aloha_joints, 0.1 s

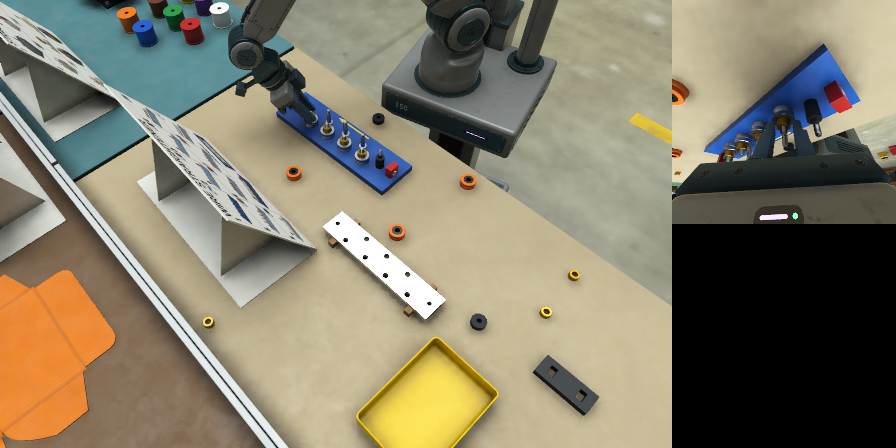R joints 36 32 -6 111 10 68 5, 354 -218 51, -29 42 -86, -81 -59 -1, 25. Torso joints 506. Base. Camera 1035 323 883, -45 -32 -83, -53 85 -4
[0.635, 0.559, -0.099, 1.931, 0.181, 1.185, 0.090, 0.23, 0.506, 0.000, 0.000, 0.000]

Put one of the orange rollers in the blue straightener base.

[0.630, 0.526, -0.102, 1.928, 0.177, 1.216, 0.099, 0.23, 0.506, 0.000, 0.000, 0.000]
